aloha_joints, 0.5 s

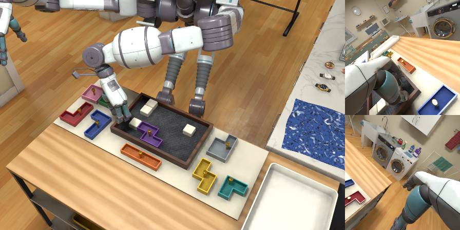R joints 133 72 -57 93 -99 94 -162, 714 -530 317, 0 0 -100, 100 0 0, 119, tips 21 -14 152, 30 130 154, 6 130 155. L joints 152 3 -109 88 -89 103 -43, 740 -124 100, 2 1 -100, -52 -85 -2, 26, tips 21 -35 153, 33 -82 154, 9 -82 154. Torso joints 289. Base. Camera 1501 301 1092, -63 -16 -76, -27 96 2
[2.651, 0.044, -1.902, 1.535, -1.545, 1.795, -0.756, 0.22, 0.021, -0.035, 0.153, 0.033, -0.082, 0.154, 0.009, -0.082, 0.154, 2.318, 1.250, -1.000, 1.624, -1.727, 1.649, -2.819, 1.00, 0.021, -0.014, 0.152, 0.030, 0.130, 0.154, 0.006, 0.130, 0.155, 0.289, 0.000, 0.000, 0.000]

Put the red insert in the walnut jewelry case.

[2.510, -0.139, -1.710, 1.364, -1.741, 1.867, -0.932, 0.22, 0.021, -0.035, 0.153, 0.033, -0.082, 0.154, 0.009, -0.082, 0.154, 2.318, 1.253, -0.999, 1.627, -1.725, 1.649, -2.819, 1.00, 0.021, -0.014, 0.152, 0.030, 0.130, 0.154, 0.006, 0.130, 0.155, 0.289, 0.000, 0.000, 0.000]
